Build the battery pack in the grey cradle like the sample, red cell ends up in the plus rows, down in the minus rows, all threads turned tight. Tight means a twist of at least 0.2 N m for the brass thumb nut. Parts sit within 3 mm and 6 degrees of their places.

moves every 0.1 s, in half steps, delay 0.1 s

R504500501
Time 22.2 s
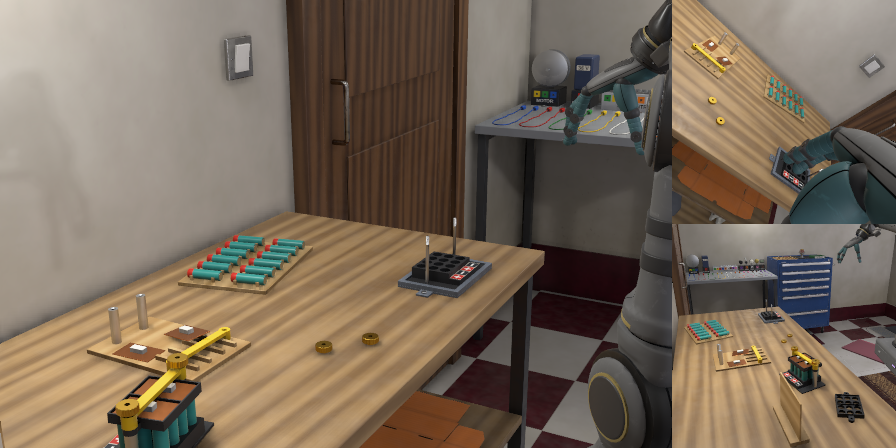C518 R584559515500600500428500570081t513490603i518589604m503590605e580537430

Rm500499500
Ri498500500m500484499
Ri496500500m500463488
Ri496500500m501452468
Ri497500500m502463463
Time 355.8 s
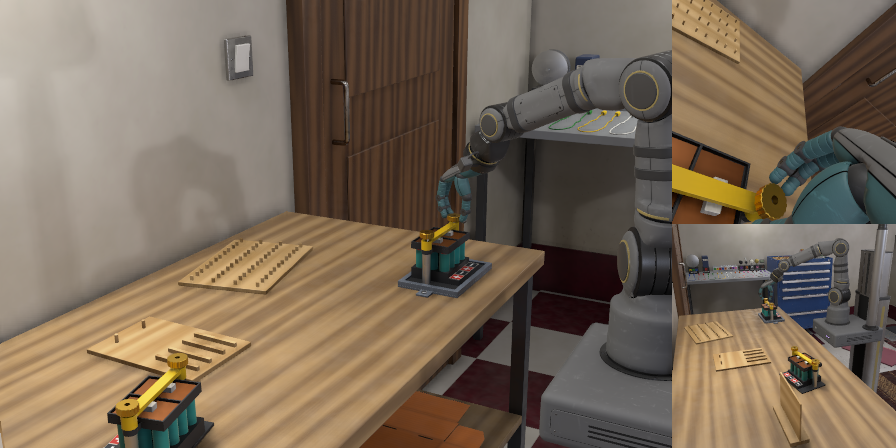C518 R553617627500600500441500581031t513518604i520561606m505561605e612546546

R499500502500404500500
R499500502500390500500
R497500500502378501500
R499500502502370501500e510528613
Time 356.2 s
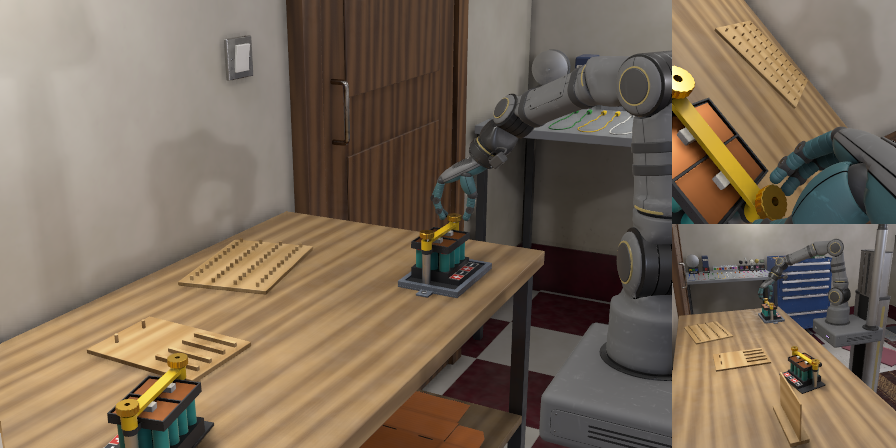C518 R553617627501600500409501542031t513518605i520561606m505561605e614547554

R499500502500368503500
R500500503500368500500
R502500501500370500500
R500502500500374500500
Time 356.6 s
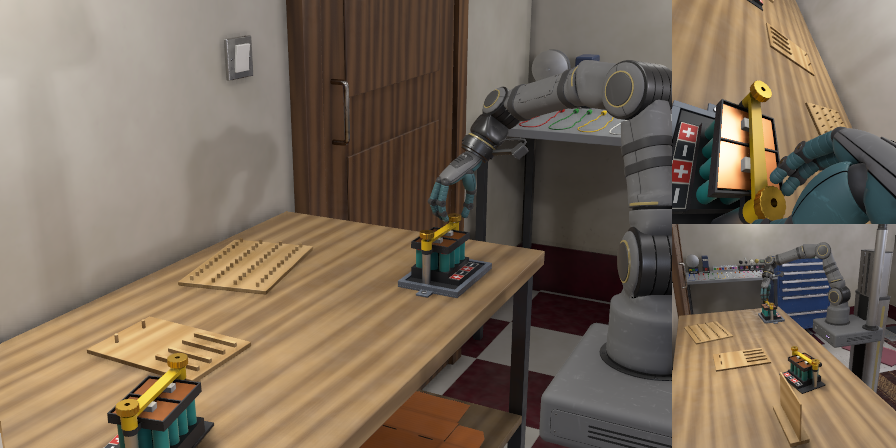C518 R552617628500600500406500466031t513518605i520561606m505561605e615553574

R500500500498382499500
R500500500498400499500
R500500500498422499500
R500500500500454500500
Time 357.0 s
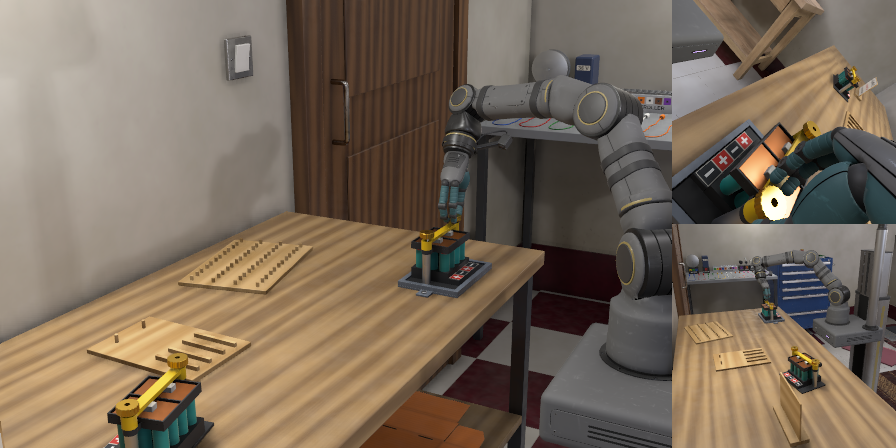C518 R552617628500600500458500409031t513518605i520561606m505561605e609564590

hold
hold
hold
R500500500500500500500t500503500i500496500m500497500
Rt500505500i500494500m500495500
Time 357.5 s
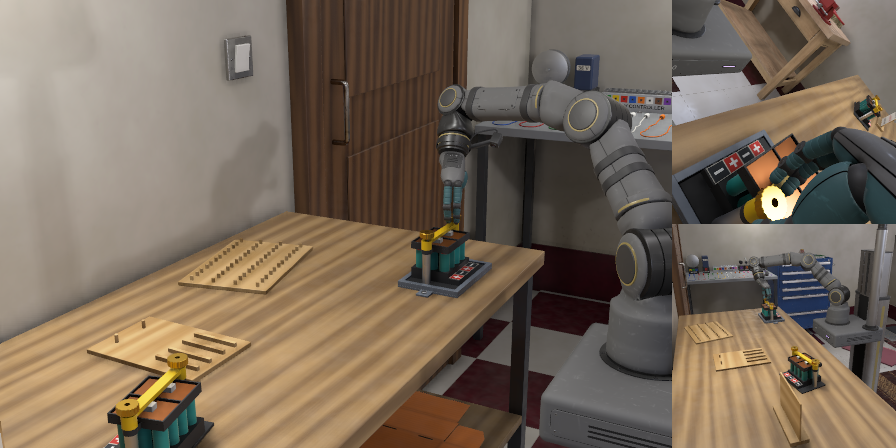C518 R552617628500600500472500404031t513518605i520561606m505561605e605568593

Rt500505500i500494500
Rt500505500i500496500m500495500
Rt500503499i500499499m500500499
Rt501508498i500496499m500498499
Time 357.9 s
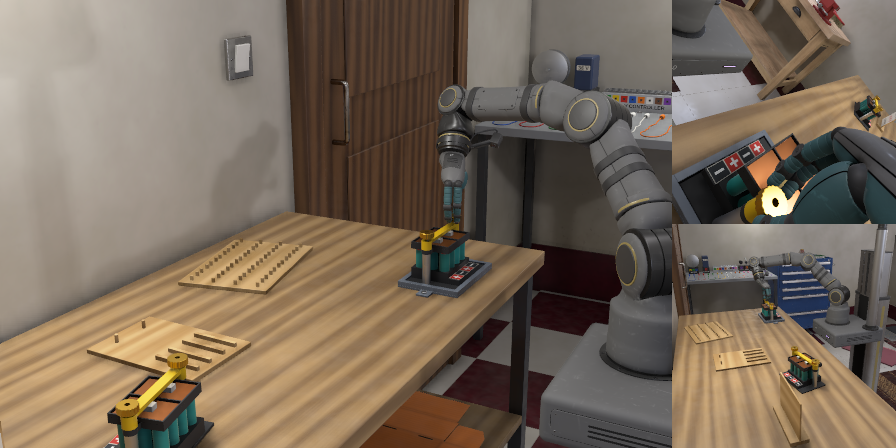C518 R552617628500600500472500404022t513521605i520556606m505556605e605568593

Rt501513496i499494498m500496498
R500498500
R500498500500502500500t501513496i499493498m500494498
R498498499500516500500
R498498499500536500500
R498498499500566500500t500512497
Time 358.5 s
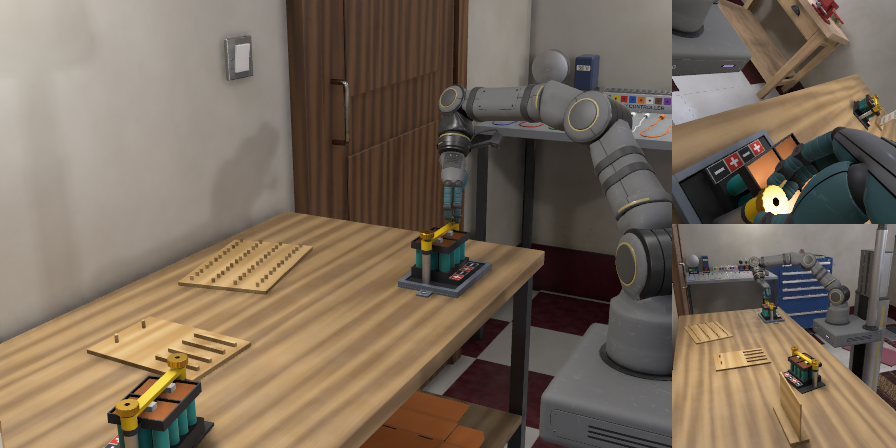C518 R552617628500600500469500405019t513523604i520555605m505555605e606568592

R498498499500590500500
R500498500500612500500
R500498500500622500500
R499498502500628500500
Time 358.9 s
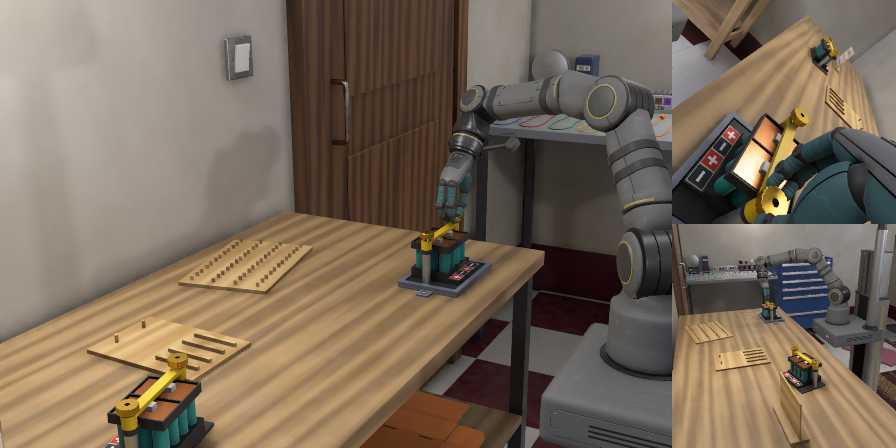C518 R552617627500600500436500424019t512523604i520554605m505555604e612559584

R499498502500630500500t502513497
R499498502500630500500
R502498501500630500500
R502498501502624501500
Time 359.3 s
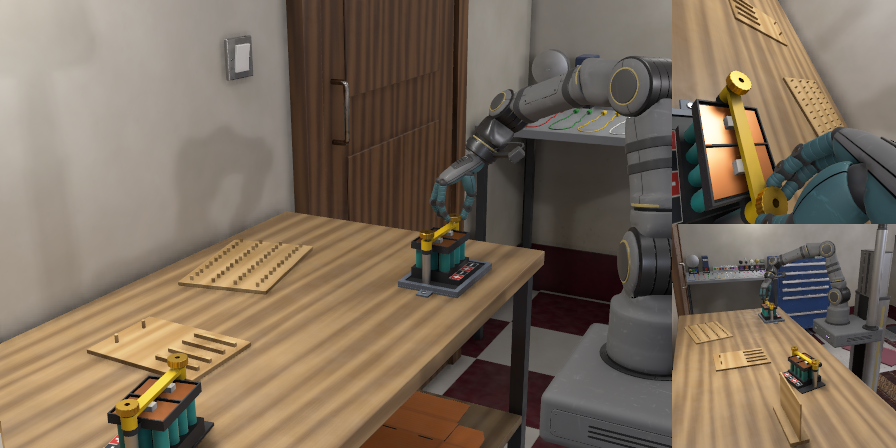C518 R552617627500600500400500490019t512523604i520554605m505555605e614549565

R502498501502616501500
R500498503502600501500
R499498502500588500500
R499498502500580500500t503512497
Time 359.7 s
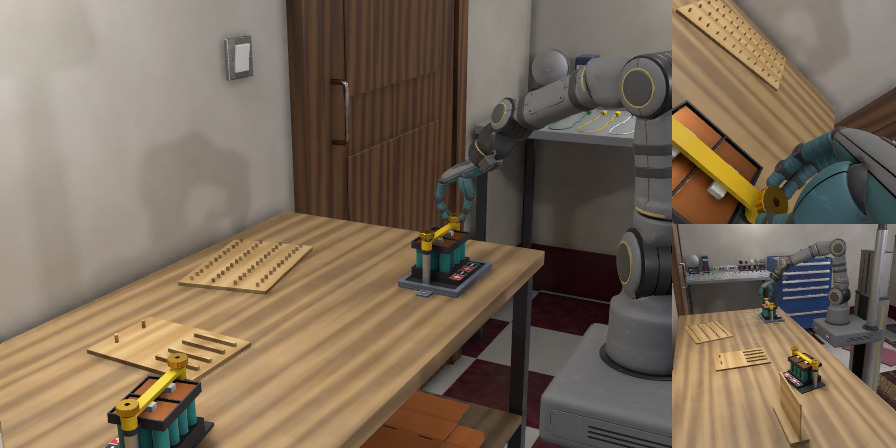C518 R553617627500600500424500566019t512523604i520555605m505556605e613546549

R499498502500578500500
R499498502500580500500
R499498502500586500500
R500500500500594500500
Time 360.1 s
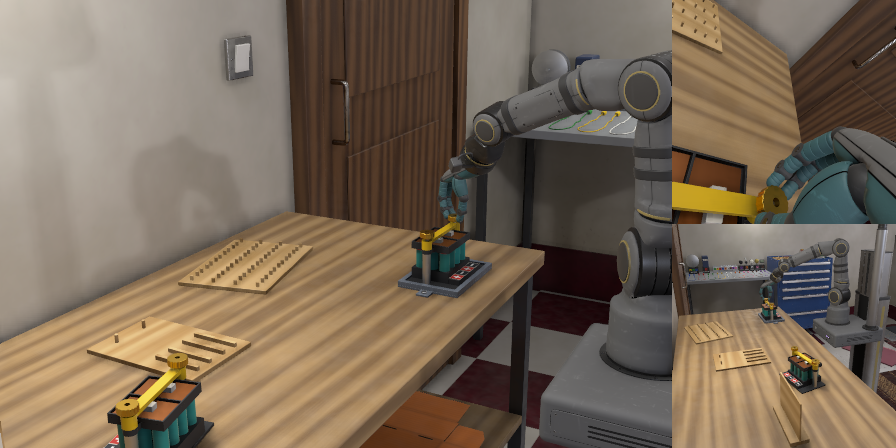C518 R552617627500600500457501590019t512523604i520555605m505556605e612546546

R502498501500604500500e502510589
R500498503502616501500
R500496503502626501500
R500498503501628498500
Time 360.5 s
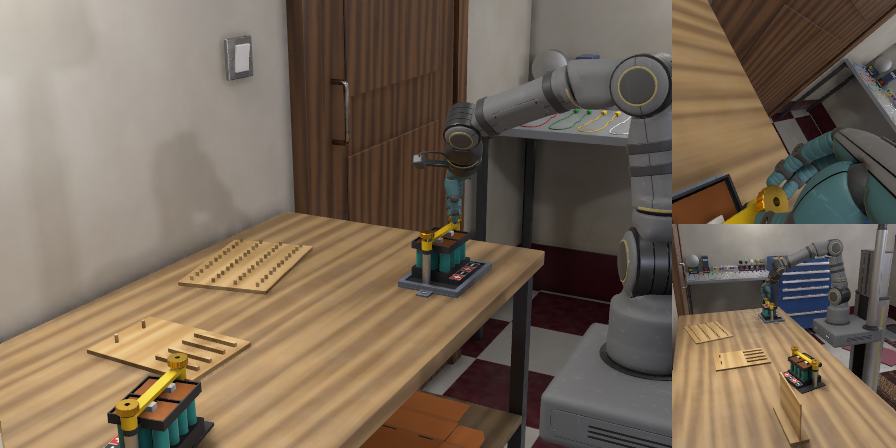C518 R552617627500600499522501598019t513524604i520555605m505556605e612548559

R500500500500622497500
R500500500500604497500
R500500500500580497500
R501500498500548500500
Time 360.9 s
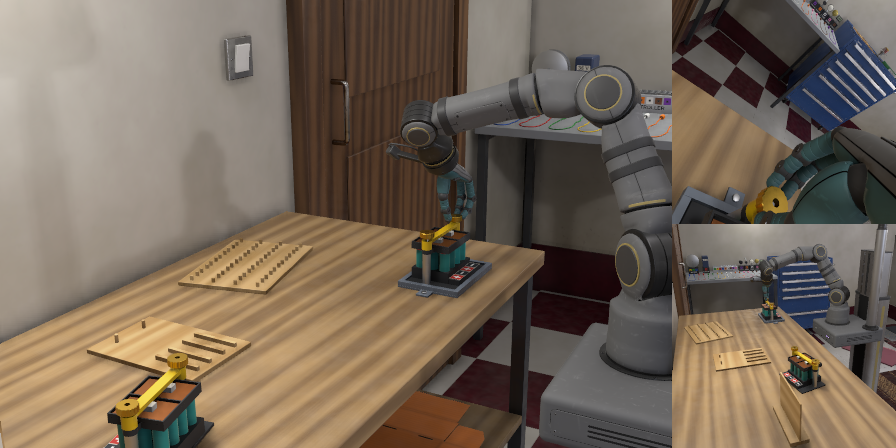C518 R552617628500600500581500558019t513524604i520554605m505556605e603556577

Re491514516
R501498498500506500500
R500498500
hold
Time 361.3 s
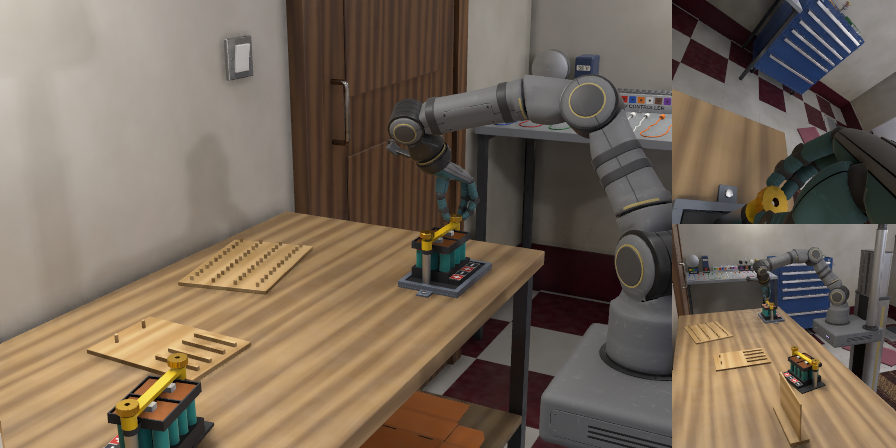C518 R552617628500600500592500540019t513524604i520555605m505556605e600560581

hold
R500500500500482500500t501509498i499495499m500495498
R500500500500462500500t500503499i500498499m500498499
R501498498500432500500t500499500i500501500m500501500
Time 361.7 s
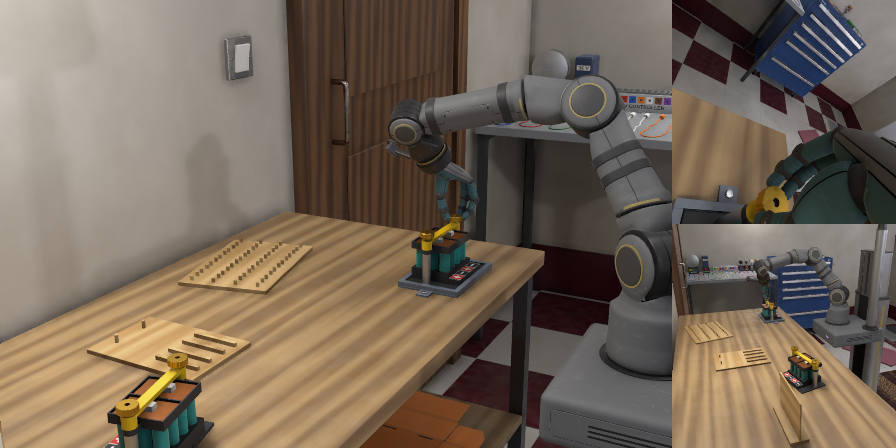C518 R552617628500600500590500544019t514524604i520555605m505556605e600560581

R500498500500410500500t500499500i500501500m500502500
R500498500500390500500t500498500i500502500m500502500e560448417
R500500500500378500500t499498500i500502500m500503500
R501500498500376500500t499496500i500504500m500504500
